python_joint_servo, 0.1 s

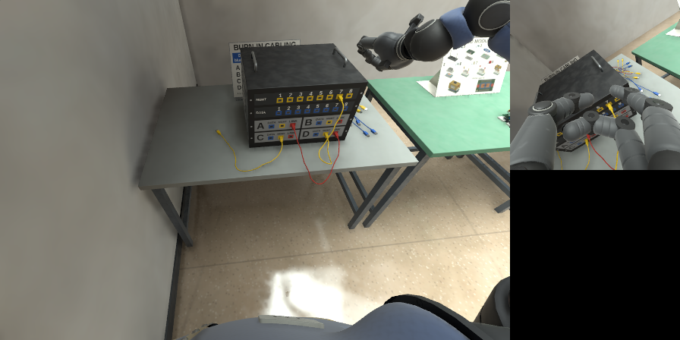R joints 65 73 -45 125 -68 -42 -107, 809 -471 1269, 88 -10 -47, -35 -80 -48, 0, tips 0 -13 168, 15 35 178, -15 -25 119. Torso joints 751. Base. Head -7 49. Camera 127 -15 1564, 65 -8 -76, -13 -99 0
arm.servo_j([1.141, 1.281, -0.783, 2.188, -1.193, -0.725, -1.875])
arm.gripper.move(0.000)
arm.move_thumb(0.000, -0.013, 0.168)
arm.move_index(0.015, 0.035, 0.178)
arm.move_middle(-0.015, -0.025, 0.119)
torso.move(0.751)
base.move(0.000, 0.000, 0.000)
head.move(-0.126, 0.862)

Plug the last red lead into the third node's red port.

arm.servo_j([1.139, 1.282, -0.783, 2.186, -1.188, -0.723, -1.879])
arm.move_thumb(0.000, -0.013, 0.169)
base.move(0.028, -0.021, -0.002)
